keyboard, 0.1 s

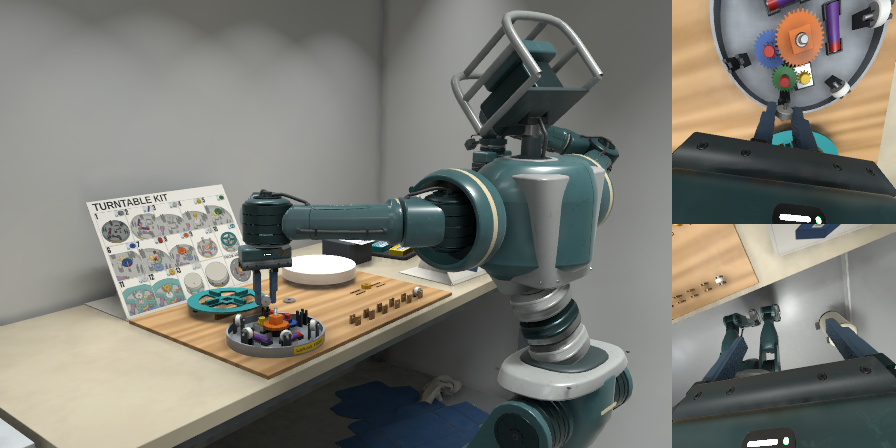R 400 268 1654, 0 100 -1, 73 0 68, 110. L -155 456 1391, 0 100 0, -94 0 -35, 22. Base. Camera 531, 0 20 98, 100 -1 0

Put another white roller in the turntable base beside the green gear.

L> d1 f1 x22
